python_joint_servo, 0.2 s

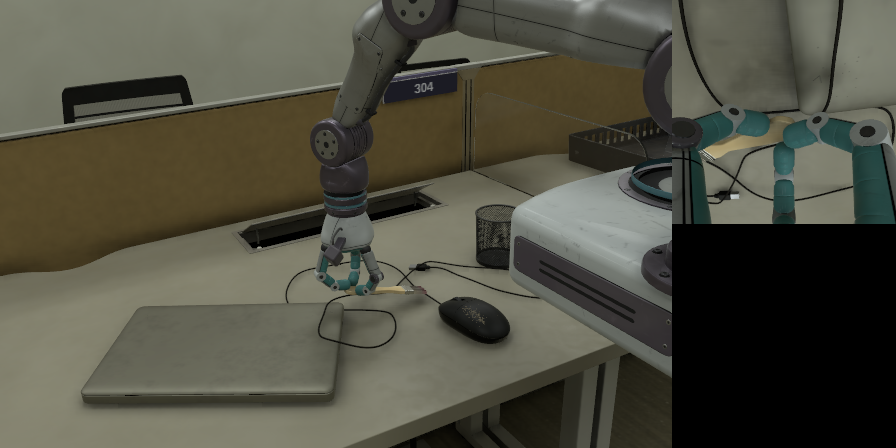R joints -26 70 80 30 4, 447 191 42, 0 0 -100, 93 37 0, 14, tips 0 -18 111, 6 3 107, -14 8 112. Torso joints 675. Camera -323 547 500, 85 -37 -38, -43 -90 -6
arm.servo_j([-0.457, 1.216, 1.402, 0.518, 0.076])
arm.gripper.move(0.014)
arm.move_thumb(0.000, -0.018, 0.111)
arm.move_index(0.006, 0.003, 0.107)
arm.move_middle(-0.014, 0.008, 0.112)
torso.move(0.675)

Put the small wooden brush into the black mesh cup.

arm.gripper.move(0.000)
arm.move_thumb(0.000, -0.011, 0.107)
arm.move_index(0.007, 0.004, 0.107)
arm.move_middle(-0.008, 0.001, 0.107)
